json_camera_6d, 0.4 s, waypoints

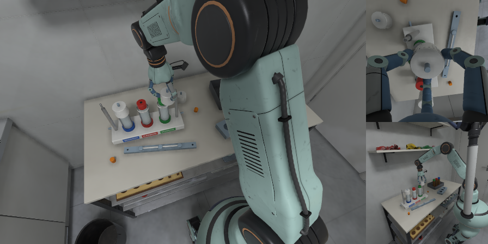R -66 -120 676, 13 55 83, -38 80 -47, 55, tips 0 -35 146, 32 18 146, -31 18 146. Base. Head -19 55. Camera 747, 0 -57 -82
{"arm": {"position": [-0.066, -0.120, 0.676], "rotation": [0.916, 0.251, -0.313, -0.378, 0.799, -0.467], "gripper": 0.055, "thumb": [0.000, -0.035, 0.146], "index": [0.032, 0.018, 0.146], "middle": [-0.031, 0.018, 0.146]}, "base": [0.000, 0.000, 0.000], "head": [-0.333, 0.961]}

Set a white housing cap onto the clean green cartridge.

{"arm": {"position": [-0.096, -0.139, 0.700], "rotation": [0.977, 0.048, -0.209, -0.150, 0.851, -0.504], "gripper": 0.040, "thumb": [0.000, -0.022, 0.142], "index": [0.015, 0.008, 0.140], "middle": [-0.014, 0.008, 0.141]}, "base": [0.000, 0.000, 0.000], "head": [-0.333, 0.960]}
